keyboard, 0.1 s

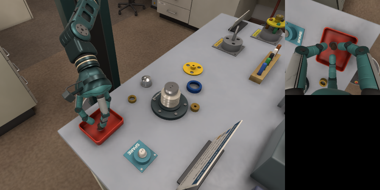R -139 470 327, 4 93 -37, -59 32 74, 29, tips 0 -23 153, 20 12 152, -19 11 153. Base. Camera 516, -2 74 67, 100 2 0

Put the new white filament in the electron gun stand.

> d4 r16 s2 i1 q1
